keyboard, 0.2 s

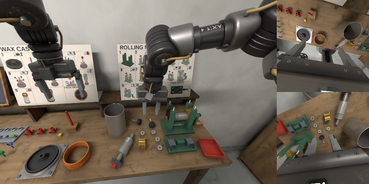R 54 311 345, 0 100 0, -100 0 1, 43. L -268 205 322, 0 100 0, 100 0 10, 110. Base. Camera 498, 0 52 86, 100 0 0

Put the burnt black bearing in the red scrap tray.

R> d42 r16 w24 q5
